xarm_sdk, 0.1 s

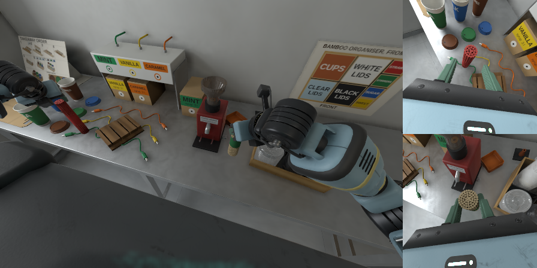R 466 3 246, 56 35 -75, 53 -85 0, 37. L 421 734 228, 40 51 -76, 79 -62 0, 59. Base. Head 17 49. Camera 122 23 593, 63 19 -75, 29 -96 0
right.set_servo_cartesian([465.6, 3.4, 245.8, 179.9, -41.1, 32.3])
right.set_gripper_position(286)
left.set_servo_cartesian([420.8, 733.8, 228.2, 179.7, -40.7, 52.2])
left.set_gripper_position(454)
base.move(0.0, 0.0, 0.0)
head.move(17.1, 48.7)

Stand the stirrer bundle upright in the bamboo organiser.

right.set_servo_cartesian([486.4, -46.6, 261.6, 179.9, -41.1, 26.7])
right.set_gripper_position(264)
left.set_servo_cartesian([420.8, 733.6, 228.3, 179.7, -40.7, 52.2])
head.move(17.0, 48.7)
